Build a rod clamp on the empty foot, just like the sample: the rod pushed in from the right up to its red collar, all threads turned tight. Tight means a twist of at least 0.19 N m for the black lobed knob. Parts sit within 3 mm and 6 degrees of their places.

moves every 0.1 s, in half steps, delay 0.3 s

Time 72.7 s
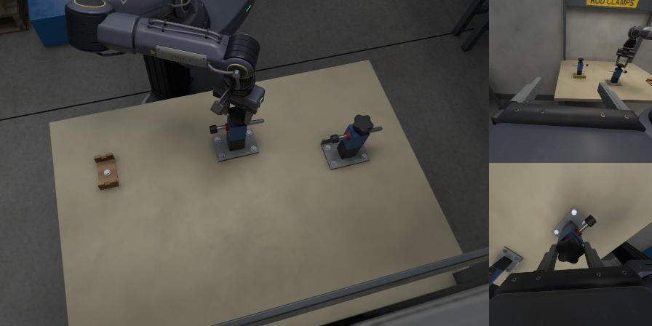C564 R506728393500600500421500561050e430665410 L572687532525516404403504476110e497628584

R503498503500614500500
R503498503500612500500
R501498501500612500500
R501498501500614500500
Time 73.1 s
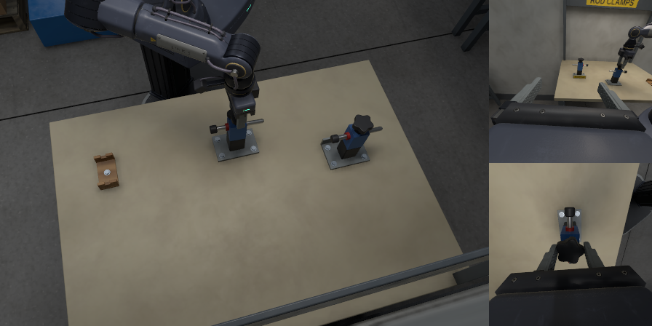C564 R506728393500600500490500599050e432656416 L572687532525516404403504476110e497628584

R501498501500612500500
R501498501500614500500
R501498501500614500500
R501498501500614500500
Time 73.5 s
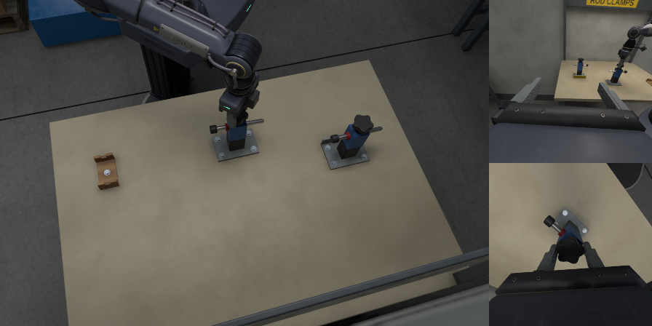C564 R506728393500600500556500583050e435651419 L572687533525516404403504476110e497628584

R500498500499612499500
R500498500499612499500
R500498500500610497500e504492507
R500498500499612499500e499500499
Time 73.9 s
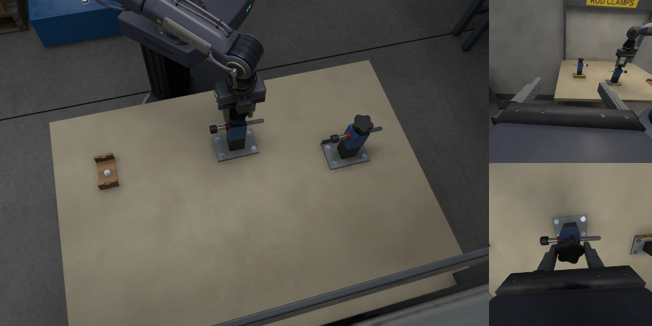C564 R506728393499600500599501515050e439646423 L572687532525516404403504476110e497628584

R500498500499612499500
R500498500500612500500e500500500
R500498500500614497500
R500498500499614499500e499498501
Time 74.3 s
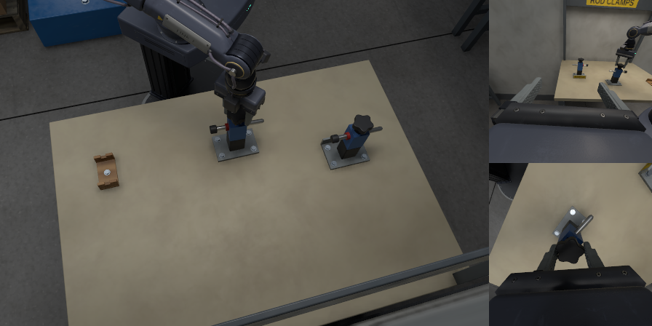C564 R506729393499600500580500441050e440644425 L572687532525516404403504476110e498628584

R499498501499614499500
R499498501500592500500
R499498501500548500500
hold
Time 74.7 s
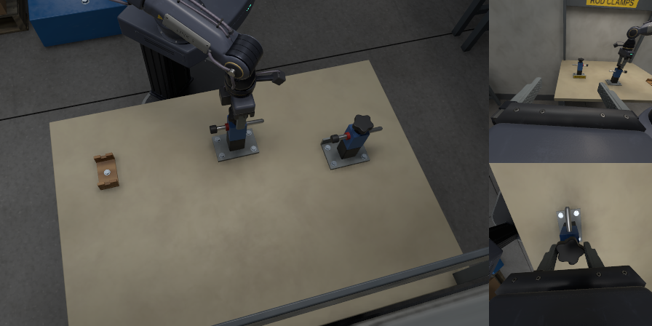C564 R506729393499600500513500401050e440644426 L572687533525516404403504476110e498628584

R499498501499502499500
hold
hold
hold
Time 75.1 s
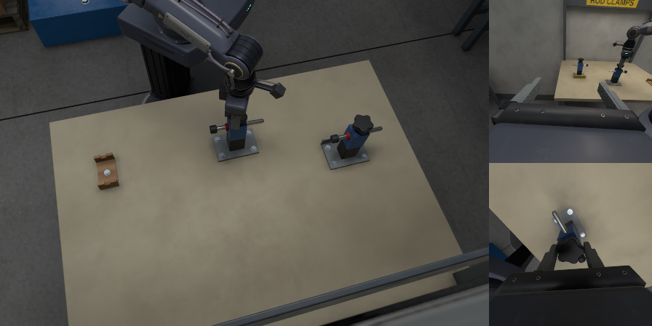C564 R506729393500600500482500402050e441643426 L572687532525516404403504476110e498628584

R500498500500500500513
hold
hold
hold
hold
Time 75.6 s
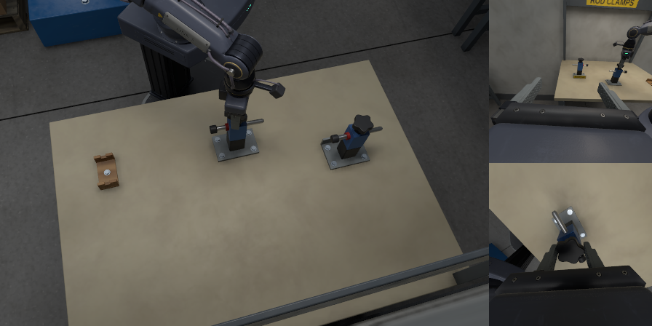C564 R506729393500600500482500402050e441643427 L572687533525516404403504476110e498628584

hold
R499498501500476500500
R500498503500432500500
R500500503500400500500
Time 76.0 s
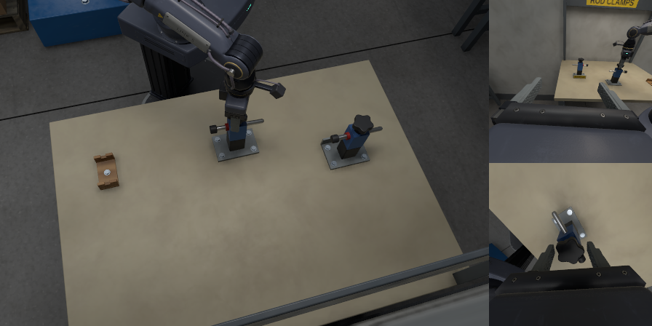C564 R506728393500600500482500402063e441643427 L572687533525516404403504476110e498628584

R500500503500390500500
R499500501500388500500
R499498501500386500500
R499498501500386500500
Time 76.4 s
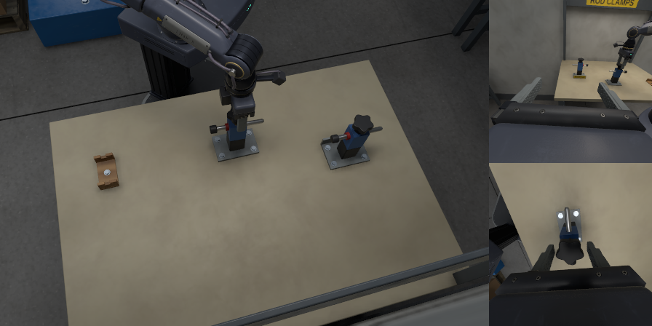C564 R506729393500600500531500405063e439645424 L572687533525516404403504476110e498628584

R500498503500386500500
R499500504500386500500
R497500503500388500500
R499500501500386500500
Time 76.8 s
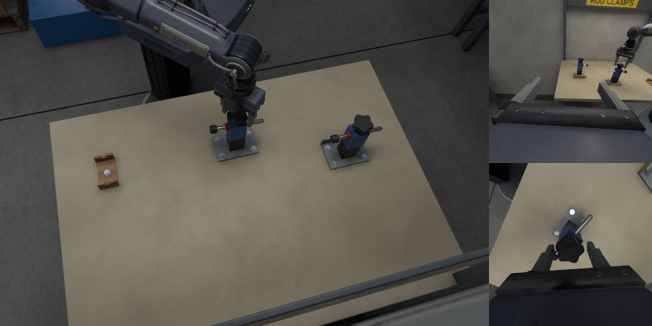C564 R506728393500600500591500458063e435650420 L572687533525516404403504476110e498628584

R499500501500386500500
R499498501500388500500
R499498501500386500500
R499498501500388500500
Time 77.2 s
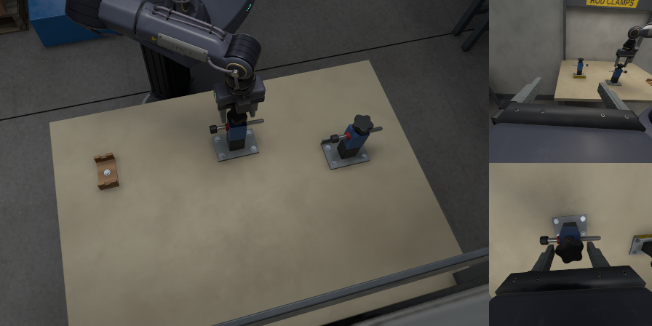C564 R506729393500600500593500536063e432657414 L572687532525516404403504476110e498628584

R499500501500388500500
R499500501500386500500e495544476
R500498503500386500500
R501498501500386500500
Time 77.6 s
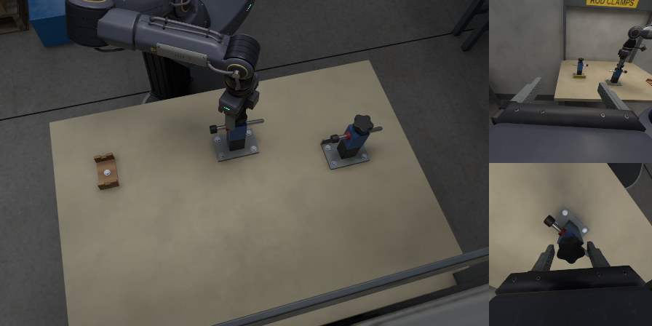C564 R506728393500600500530500595063e429667408 L572687532525516404403504476110e498628584

R500498500499388501500e502540480
R500500503499386499500
R500500503500388500500
R500498503500388500500e501514493
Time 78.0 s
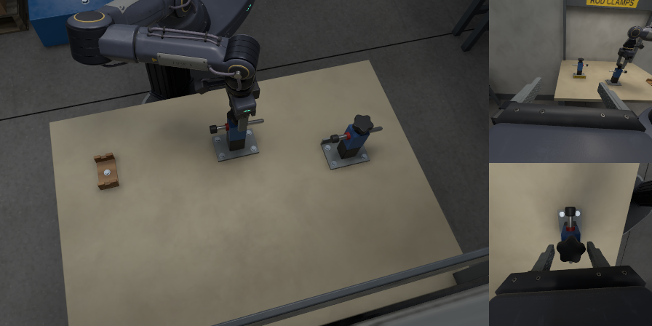C564 R506728393500600500451500587063e429676404 L572687532525516404403504476110e498628584

R501498501500388500500
R500498503499386499500e499496501
R500500503500386500500
R497498503500388500500e499498501
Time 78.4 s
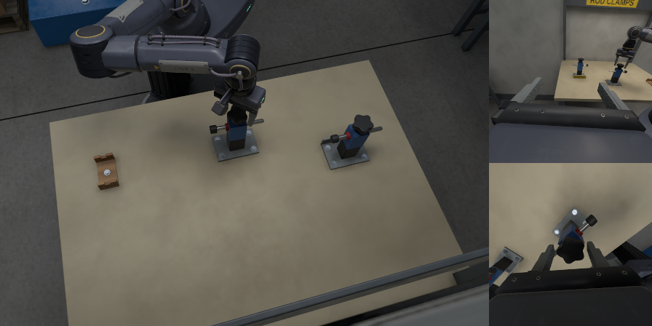C564 R507728393500600500403500525063e430681402 L572687532525516404403504476110e498628584

R500498503500386500500e499498501
R497498503500414500500
R500498503500454500500
hold
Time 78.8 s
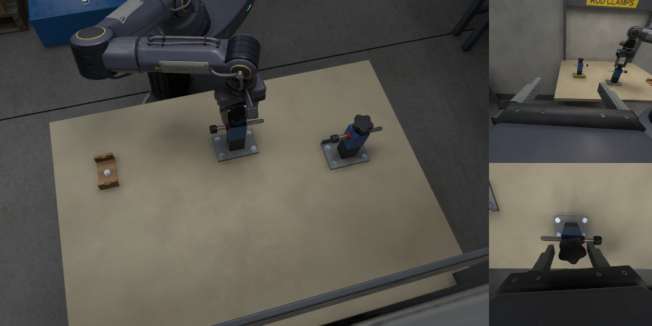C564 R507729393500600500410500456063e430681402 L572687532525516404403504476110e498628584

R499498501
R497498503500500500482
hold
hold
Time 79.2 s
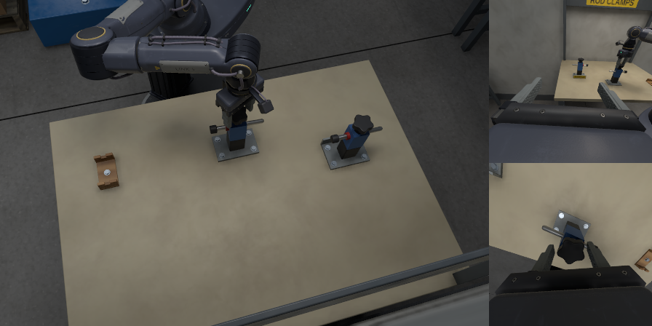C564 R506728393500600500427500431063e430681402 L572687532525516404403504476110e498628584

hold
hold
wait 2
R501500501499500499494
R501500501499524499500
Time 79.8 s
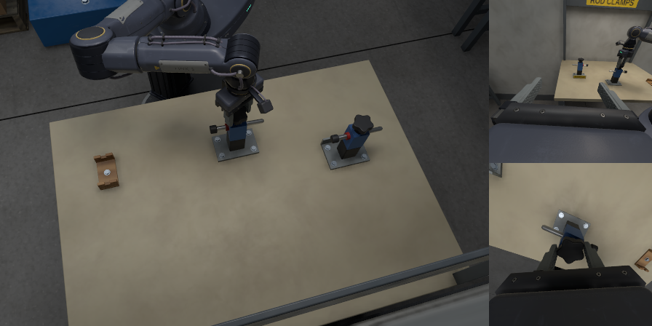C564 R506728393500600500427500431050e430681402 L572687532525516404403504476110e498628584

R500500500500564500500
R500500500500594500500
R500500500500606500500
R500500500500610500500e501464517
R500500500500610500500
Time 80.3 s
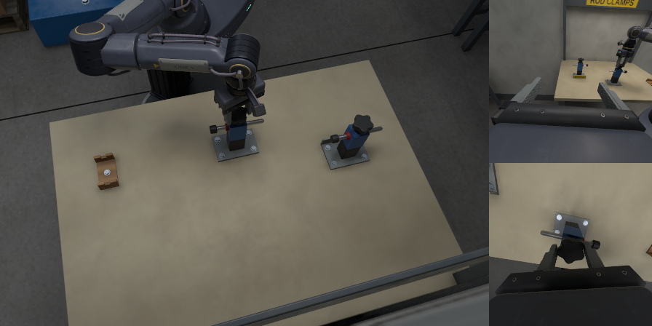C564 R506728393500600500407500463050e429677403 L572687532525516404403504476110e498628584

R500500500499608501500
R500500500499608501500
R499500501500606500500
R499500501500610500500e505466521
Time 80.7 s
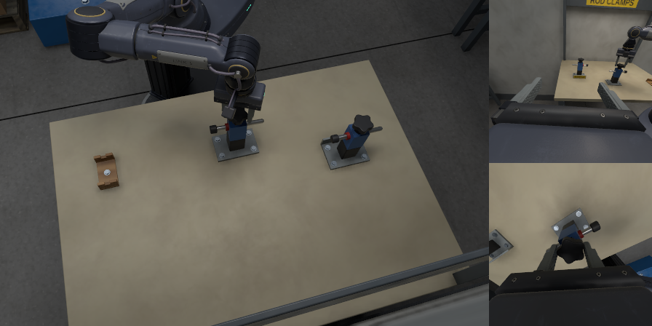C564 R506728393500600500405500530050e429671406 L572687532525516404403504476110e498628584

R499500501500606500500
R499500501500606500500
R499500501500608500500
R499500501500610500500
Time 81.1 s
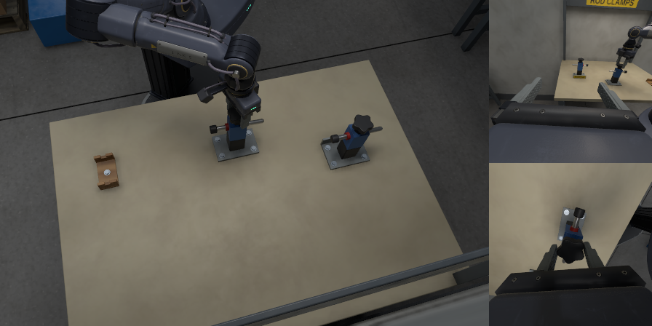C564 R506729393500600500452500587050e430663411 L572687533525516404403504476110e498628584

R499500501500608500500
R499500501500608500500
R500500503500608500500
R500500503500610500500
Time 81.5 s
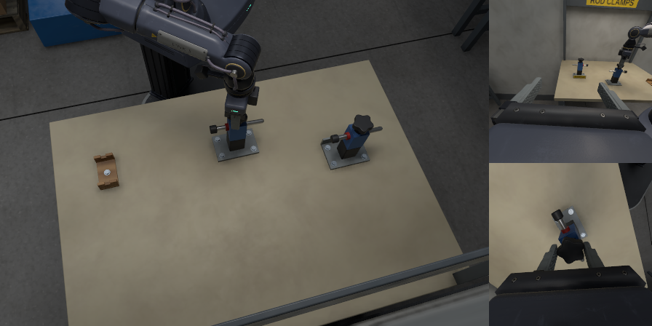C564 R506729393500600500535500594050e433653417 L572687533525516404403504476110e498628584

R500500503500606500500
R500500503501606499500
R500500503501608499500
R500500503500608500500
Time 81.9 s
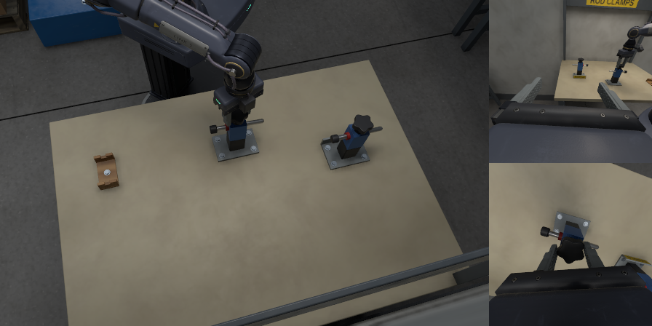C564 R506729393500600500590501543050e437648422 L572687533525516404403504476110e498628584

R500500503500608500500
R500500503500608500500e506492508
R501500501500600500500e497502497
R501500501501584499500
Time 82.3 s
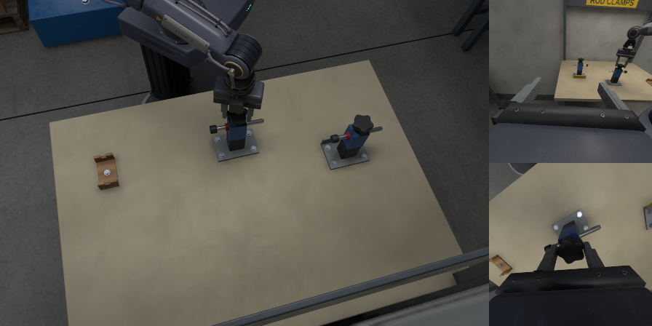C564 R506729393499600500595500468050e440644426 L572687533525516404403504476110e498628584

R501500501500568497500
R501500501499552499500e500498503
R501500501500540500500
R500500500500530500500e496506496
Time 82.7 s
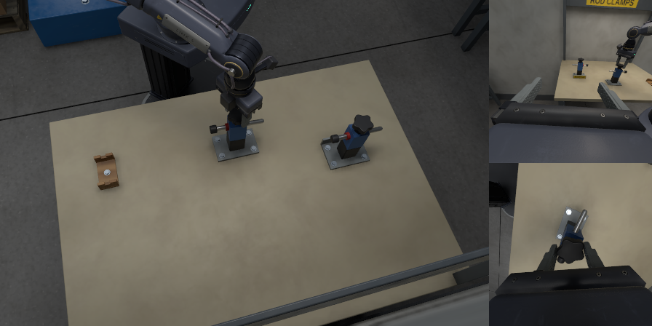C564 R506729393500600500559500420050e440643426 L572687533525516404403504476110e498628584

R499500501499520499500
R499500501
hold
hold
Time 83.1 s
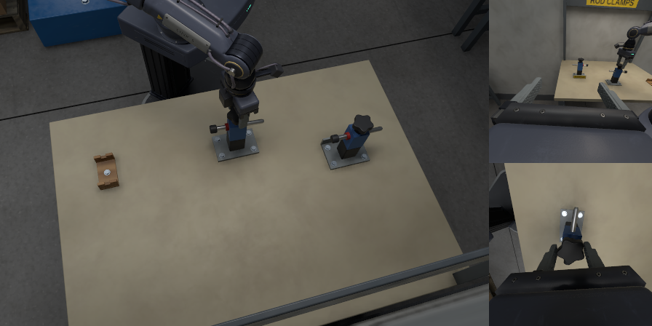C564 R506729394500600500542500409051e440644426 L572687533525516404403504476110e498628584

R499500501500486500500
R499500501500472500512
R499500501500476500500
hold
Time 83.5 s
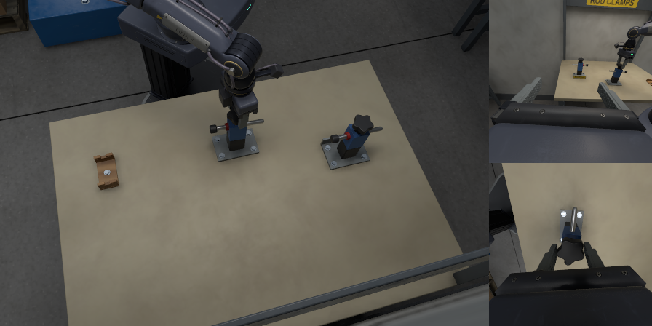C564 R506729394500600500541500409051e440644426 L572687533525516404403504476110e497628584

hold
R499494501
R499472501
R500448503
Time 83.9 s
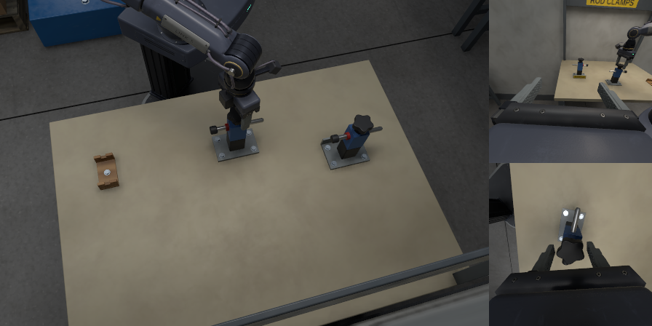C564 R506729394500600500553500415063e439645425 L572687532525516404403504476110e497628584

R502432513
R504430525
R507436551
R514444576
